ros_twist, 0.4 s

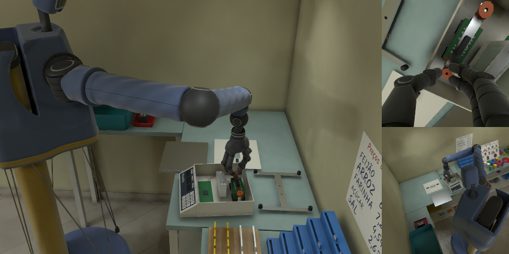R 686 -473 87, 1 0 -100, -100 -2 -1, 13, tips 0 -19 176, 15 16 177, -15 18 177. Base. Camera -78 -1553 1048, 39 78 -49, 89 -45 -1

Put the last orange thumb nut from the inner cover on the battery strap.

twist: {linear: {x: -0.004, y: -0.005, z: -0.001}, angular: {x: 0.02, y: 0.00, z: -1.81}}
gripper: {position: 0.000}
thumb: {thumb_x: 0.000, thumb_y: 0.000, thumb_z: 0.000}
index: {index_x: 0.000, index_y: 0.000, index_z: 0.000}
middle: {middle_x: 0.000, middle_y: 0.000, middle_z: 0.000}
cmd_vel: {linear: {x: 0.000, y: 0.000}, angular: {z: 0.000}}
